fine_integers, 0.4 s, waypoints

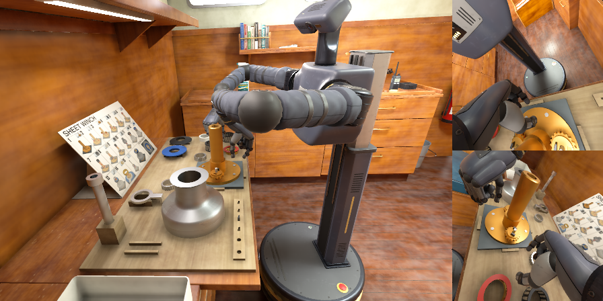R 449 -108 107, -11 8 -99, 62 78 -1, 34, tips 15 12 124, 15 78 125, 6 43 74, -10 40 66, -21 39 59. L 375 79 112, 24 3 -97, 94 22 24, 18, tips 15 -24 125, 15 -69 125, 7 -45 72, -10 -40 65, -21 -39 59. Base. Camera 454 867 510, -4 -90 -43, -100 6 -4
44876,-10840,10733,-9900,-28390,-572,3364,1517,1225,12427,1511,7848,12516,648,4330,7354,-977,3986,6551,-2116,3884,5880,37455,7912,11180,18394,23177,2656,1816,1478,-2388,12476,1514,-6910,12523,664,-4498,7170,-1014,-3965,6504,-2145,-3913,5923,0,0,0

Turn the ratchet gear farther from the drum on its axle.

45626,-1470,8167,-13351,-25910,-1675,3615,1512,1173,12425,1513,8155,12514,647,4337,7476,-983,3989,6646,-2109,3938,5922,38500,19603,9124,12101,28063,1412,1797,1494,-2382,12478,1482,-6808,12518,616,-4400,7370,-1019,-3969,6522,-2132,-3920,5952,-5,0,-4
